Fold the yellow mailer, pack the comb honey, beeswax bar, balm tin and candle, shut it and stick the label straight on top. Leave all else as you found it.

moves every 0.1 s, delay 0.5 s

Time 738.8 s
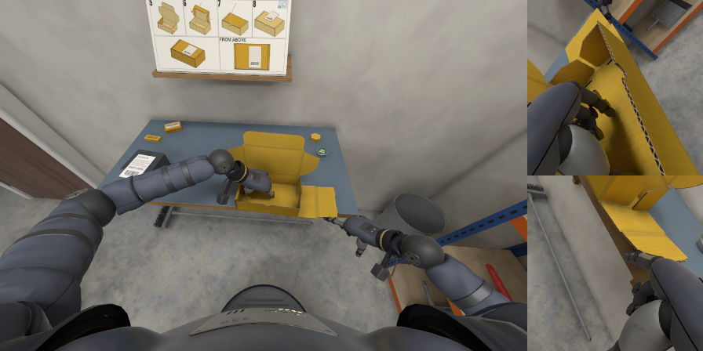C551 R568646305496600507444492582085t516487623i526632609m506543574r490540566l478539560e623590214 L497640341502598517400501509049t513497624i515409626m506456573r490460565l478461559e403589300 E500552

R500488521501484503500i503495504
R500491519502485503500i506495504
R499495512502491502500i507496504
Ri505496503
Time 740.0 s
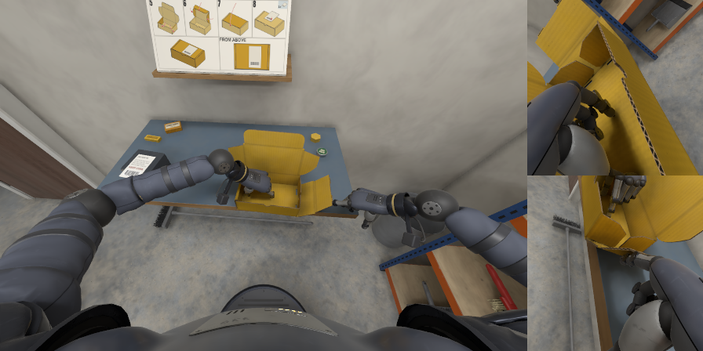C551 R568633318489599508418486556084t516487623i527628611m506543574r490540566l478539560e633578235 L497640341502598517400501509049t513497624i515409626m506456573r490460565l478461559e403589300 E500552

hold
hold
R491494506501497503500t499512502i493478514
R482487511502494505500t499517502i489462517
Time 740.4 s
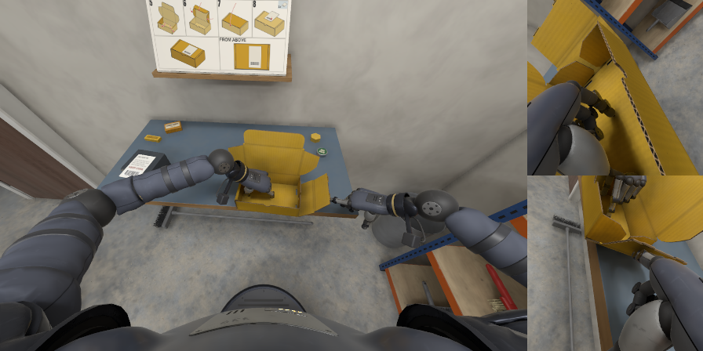C551 R568633318489599508418486556090t516487623i517640601m506543574r490540566l478539560e633578235 L497640341502598517400501509049t513497624i515409626m506456573r490460565l478461559e403589300 E500552

R480485514503494506500t499515501i491467513
R480486514503494506500t500511500i497483504
R479486513503494506500t500510500i500494499
R480487513504494506500
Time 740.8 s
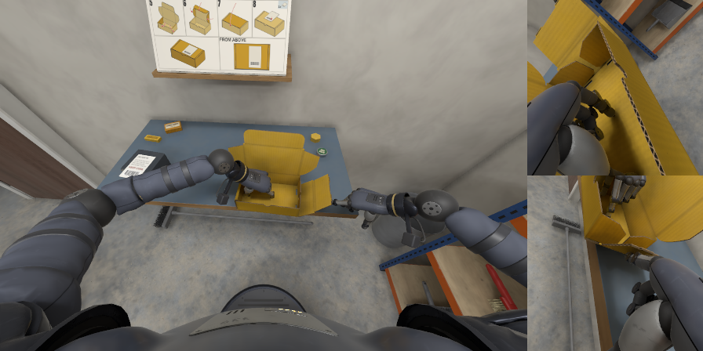C551 R566632319487599509418484554081t515490623i524627613m506543574r490540566l478539560e633579236 L497640341502598517400501509049t513497624i515409626m506456573r490460565l478461559e403589300 E500552

R482491512504494507500t500509500
R484495511503494507500t500505500i500495499
R485497511503494508500i499491500
R486498511503494508500t500502500i499490500
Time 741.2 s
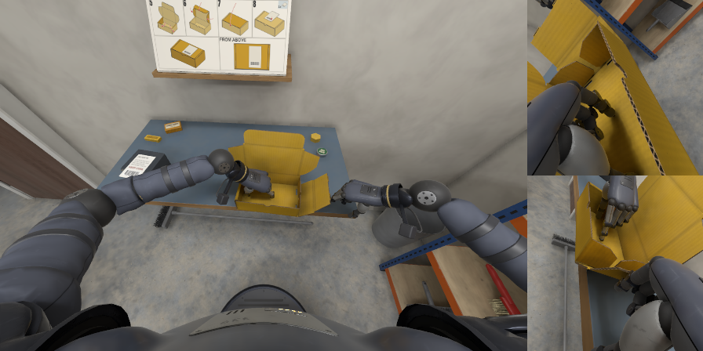C551 R558626323479597511415476546046t515506625i515590628m506543574r490540566l478539560e630587242 L497640341502598517400501510049t513497624i515409626m506456573r490460565l478461559e403589300 E500552

R486498510503494507500t500507499i500495500
R485499510502494508500t502520496i502484497m500500497r500500497l501500497
R486502509503495510500t500499500i500499500m500501500r501500500l501500500
R487505508503496511500m500500501r500500501
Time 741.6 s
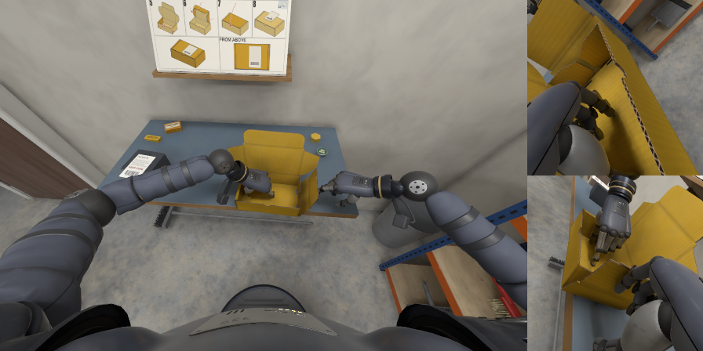C551 R550622328466593514414463535033t515516625i515583626m506543574r490540566l478539560e625595247 L497640341502598517400501509049t513497624i515409626m506456573r490460565l478461559e403589300 E500552

R487506507503497511500i499509501r500500502
R487506507503497511500i499507500m500500501
R487507507503497511500
R487507507503496510500i499505500
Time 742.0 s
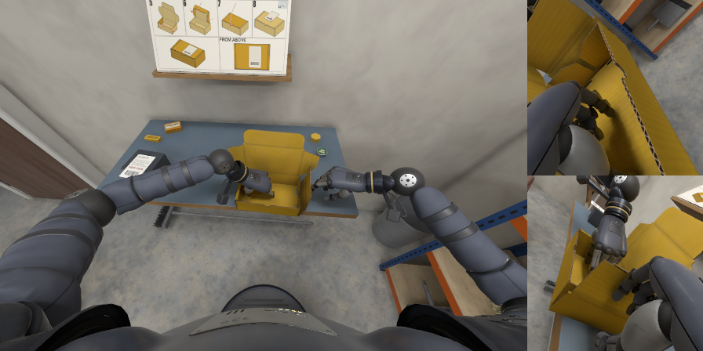C551 R543621332453587515417450526014t516528623i516569624m506543572r490540564l479539558e619603251 L497640341502598517400501509049t513497624i515409626m506456573r490460565l478461559e403589300 E500552

R486506506501497504500i499506500
R485506504499498497500i499507500
R484506504498498493500
R486506503497498491500
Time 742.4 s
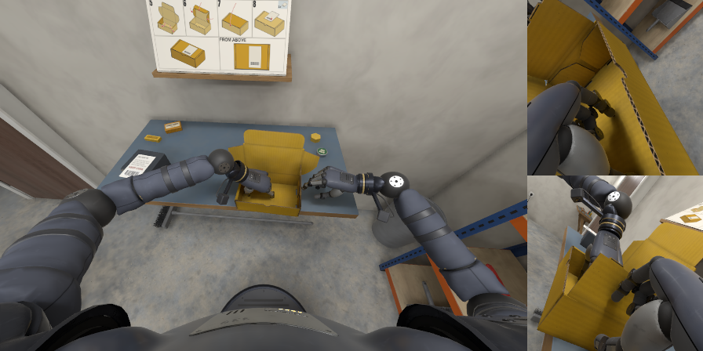C551 R537623334438576516426435519027t515517625i515575625m506543574r490540566l479539560e610611252 L497640341502598517400501509049t513497624i514409626m506456573r490460565l478461559e402589300 E500552

R490505503497499487500i500502501
R494505503497499483500i500500501
R495505503496500482500i501498501
R495504502496500481500i501497500
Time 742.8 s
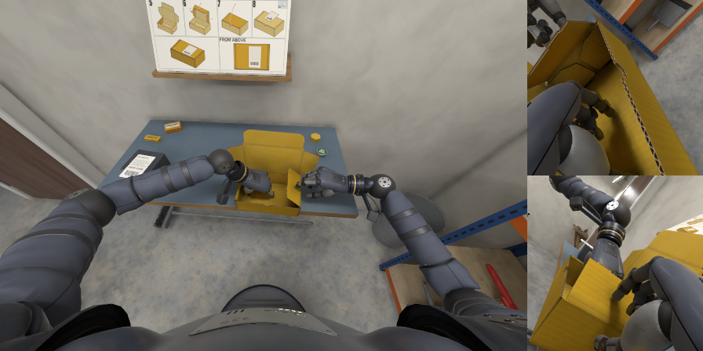C551 R532625335436575514426434516029t515517625i514579625m506543574r490540566l479539560e607613256 L497640341502598517400501509049t513497624i514409626m506456573r490460565l478461559e402589300 E500552

R495504502496500481500i501497500
R495505503496500481500i500497500
R495505502496500481500i500497500
R495505502496500481500
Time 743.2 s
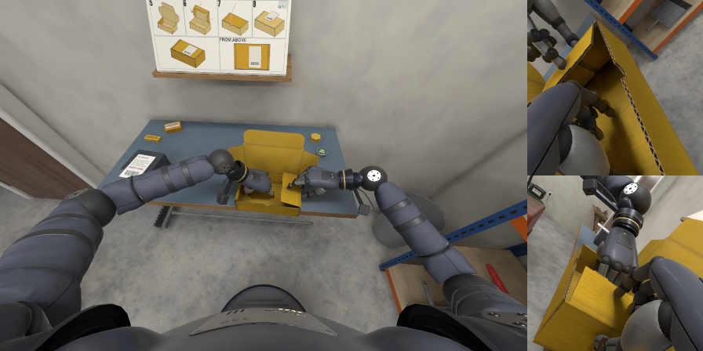C551 R529627336453588510414452516031t515517625i514581626m506543574r490540566l479539560e609608264 L497640341502598517400501509049t513497624i514409626m506456573r490460565l478461559e403589300 E500552

R495506503496500481500i500498500
R495506503497500482500
R497504502498500489500
Ri500499499
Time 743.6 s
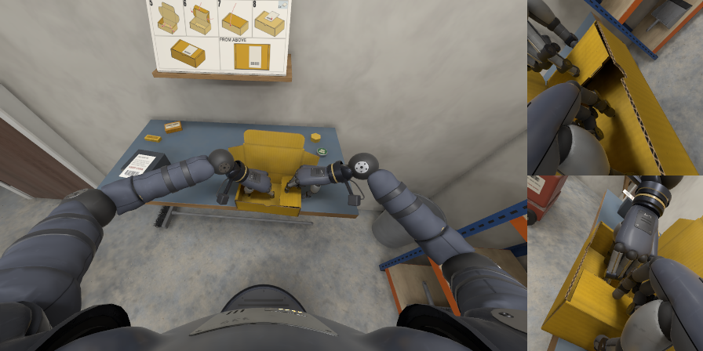C551 R528629336480598504404479519029t515517625i515578626m506543574r490540566l479539560e609603274 L497640341502598517400501510049t513497624i514409626m506456573r490460565l478461559e403589300 E500552

hold
hold
R502504501499500495500t500504500i500495500
R504507500498500489500t500505500i500496501
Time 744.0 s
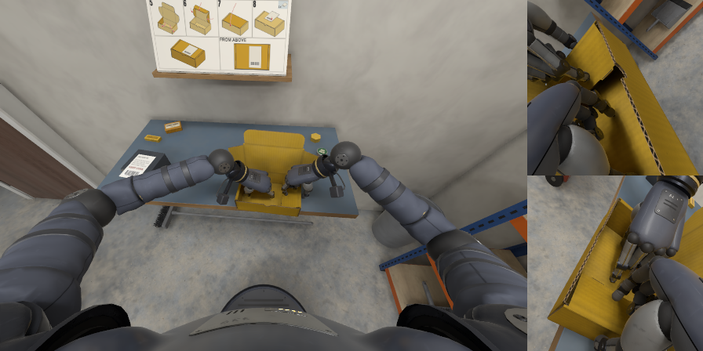C551 R527631336507600499402507519028t515517625i515576626m506543574r490540566l479539560e604601284 L497640341502598517400501509049t513496624i515409626m506456573r490460565l478461559e403589300 E500552

R504508500497500487500t500505500i500499501
R504508500497500487500t500505500i501501500
R504508499497499487500t500505500
R505507499497499488500t500505500
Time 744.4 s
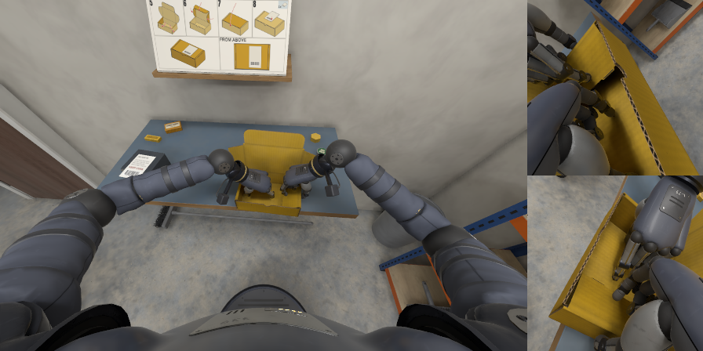C551 R527631336510599499402510519028t515517625i514577625m506543574r490540566l479539560e603601285 L497640341502598517400501509049t513496624i515409626m506456573r490460565l478461559e403589300 E500552

R503504500498500493500t500505500
R501503501500500497500t500505500i500499500
R501502502500500499500t500505500i500499500
Rt500504500
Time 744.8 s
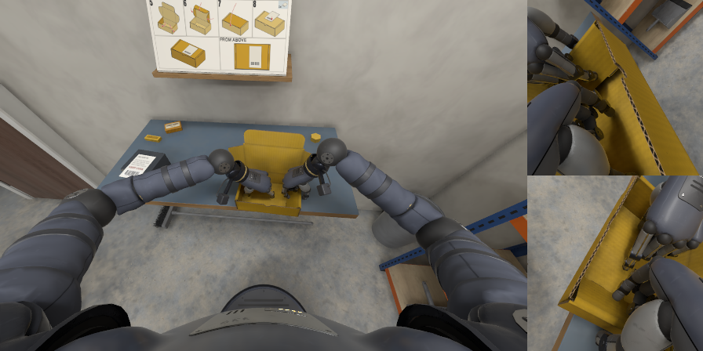C551 R529634335527596495406527518023t515523625i515578626m506543574r490540566l479539560e599599290 L497640341502598517400501510049t513496624i515409626m506456573r490460565l478461559e403589300 E500552

Rt500504500
Rt500504500
Rt500504500
Rt500504500
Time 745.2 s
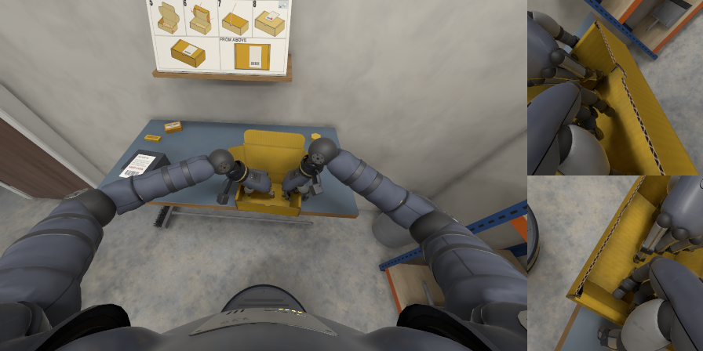C551 R531635335536593494409536518017t515529625i515579625m506544574r490540566l479539560e598599292 L497640341502598517400501509049t513496624i515409626m506456573r490460565l478461559e403589300 E500552

Rt500505500
Rt501506498i501493500
Rt501508497i501490499m500500498r500500498l500500498
Rt501509496i501488498m500500497r500500497
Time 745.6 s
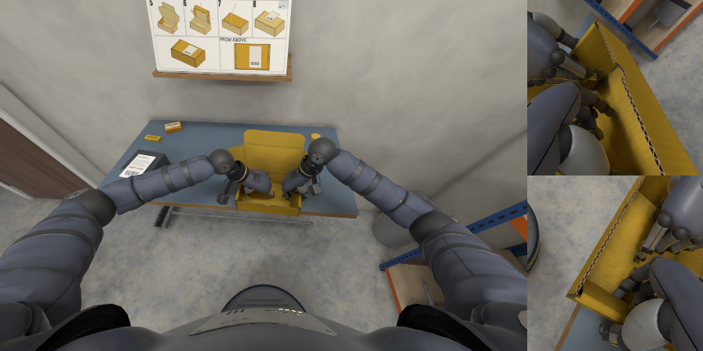C551 R531635335536593494408536517012t515535625i515579625m506544574r490540566l479539560e598599292 L497640341502598517400501509049t513496624i515409626m506456573r490460565l478461559e403589300 E500552

Rt501510496i501488498m500500497l500500497
R500501501t501511496i501488498m500500497r500501498
Rt501512496i501487498m500500497r500501498l500501498
Rt501513496i501486498r500501498
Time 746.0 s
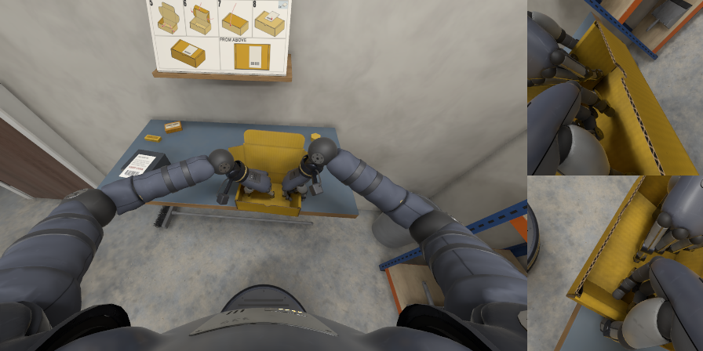C551 R531635335536593494408536517009t515537624i515578625m506544574r490540566l479539559e598599292 L497640341502598517400501509049t513496624i515409626m506456573r490460565l478461559e403589300 E500552

Rt502514496i502485498m500500498l500501499
Rt502515495i502484498r500501498
Rt502516494i502482497l501500499
hold
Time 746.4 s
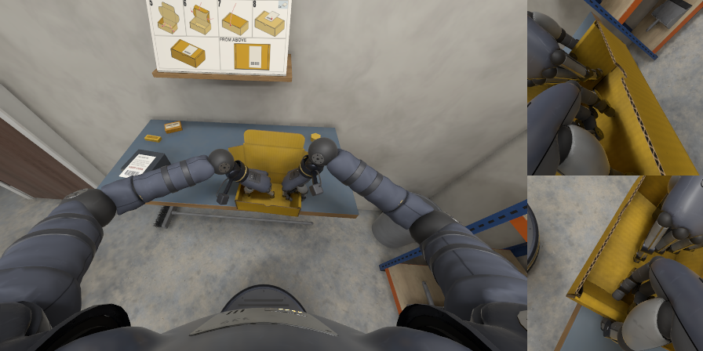C551 R531635335535593494408536518008t515537624i515577625m506544570r490541562l479539556e598599292 L497640341502598517400501509049t513496624i515409626m506456573r490460565l478461559e403589300 E500552

Rt502518493i502480496m500500499
hold
Rt502520492i503478495m500500498r500500499l500500499
Rt503521491i503478495
hold
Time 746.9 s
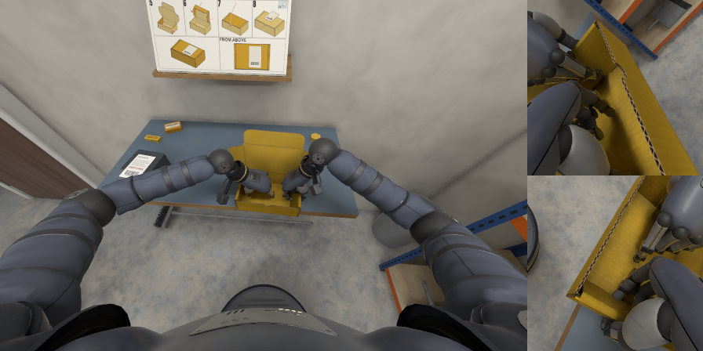C551 R531635335535593494408536518008t515538624i515576625m506544568r490542560l479540555e598599291 L497640341502598517400501509049t513497624i515409626m506456573r490460565l478461559e403589300 E500552

Rt503523490i503480495m500500499r499501499l500501499
Rt503524489i502481494
Rt503525488i502482494r500501499
Rt503526488i502483495m500500499r500500499l500500499
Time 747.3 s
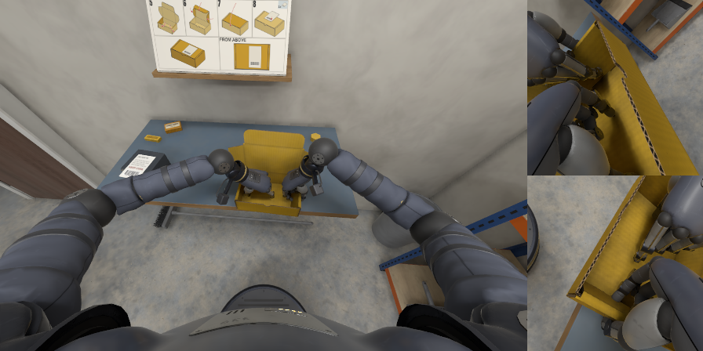C551 R531635335535593494408536518004t515539624i515571625m506544566r490542559l479540554e598599291 L497640341502598517400501509049t513497624i515409626m506456573r490460565l478461559e403589300 E500552

Rt503527487
Rt504528486i502485495r500500499
Rt504528485i502486495
R498501502500500502500t504524488i502487496m500499500r500501499l500501499
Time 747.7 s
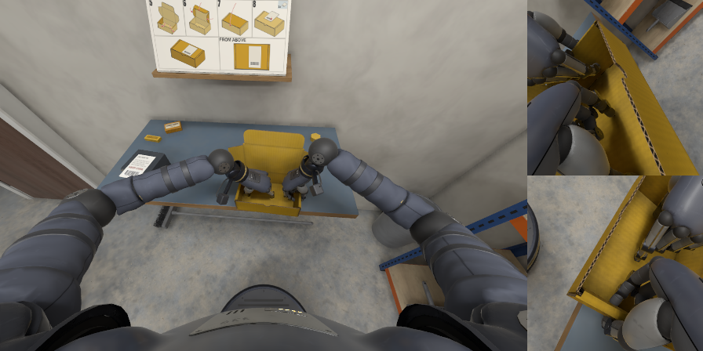C551 R531635335536593494408536518000t515540623i516565623m506545565r490542558l478541553e598599292 L497640341502598517400501509049t513497624i515409626m506456573r490460565l478461559e402589300 E500552

R498500502501500506500t503521490i501492497m500499499r500501499
R499500501501500509500t503519491i501494498
R500500501502500510500t502518492i500496499r500500499
R500499501502500511500t503517493i500497499
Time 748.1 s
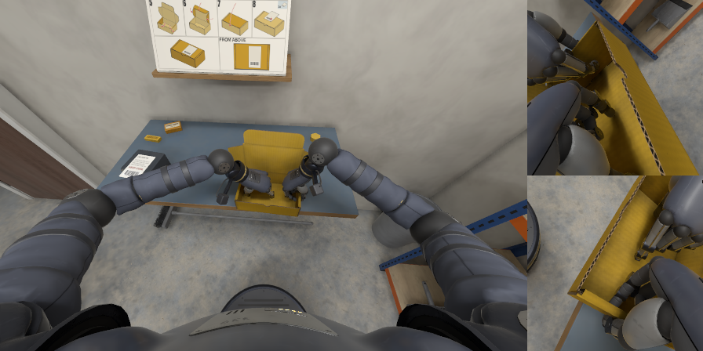C551 R531635335536593494409537518000t515542623i517562623m506546564r490542557l478541552e598599292 L497640341503598517400501509049t513497624i515409626m506456573r490460565l478461559e402589300 E500552

R501500501502500511500i500498499
R501500501501500511500t503519492
R502500501501500511500i500498500
R502501501501501510500t503519492
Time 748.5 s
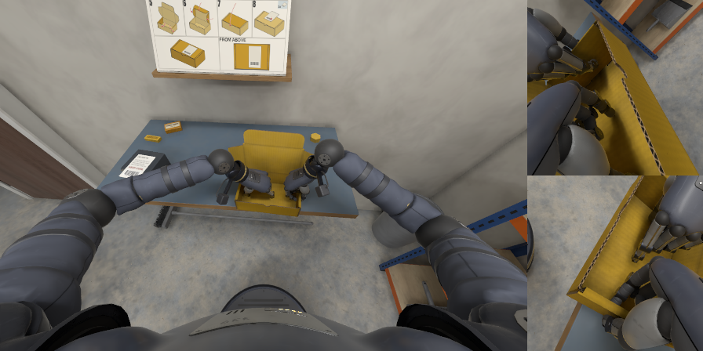C551 R531635335524597497405525518000t516541623i517562623m506546562r490543556l478542551e602599288 L497640341502598517400501509049t513497624i515409626m506456573r490460565l478461559e402589300 E500552

R501505501501501507500t503518492i500498500
R501510501
R501513501500500502500t503517492i500499499
R501517501499500503500t503516493
